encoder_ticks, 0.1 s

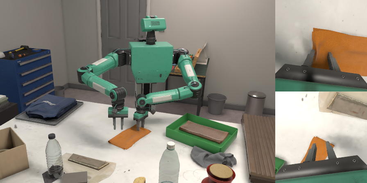R joints 83 39 -86 74 -95 89 39, 709 -299 969, -1 0 -100, -9 -100 0, 30. L joints 69 1 -98 90 -112 81 -43, 459 -130 820, 1 -1 -100, 71 -71 2, 41. Torso joints 673. Base. Camera 2026 -377 1687, -93 13 -35, 13 99 2
2991,2496,1073,2886,968,3057,2494,30,2838,2064,931,3072,779,2969,1553,41,673,0,0,2048

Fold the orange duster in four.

2991,2496,1073,2886,968,3057,2494,30,2835,2064,929,3067,776,2965,1551,41,673,0,0,2048
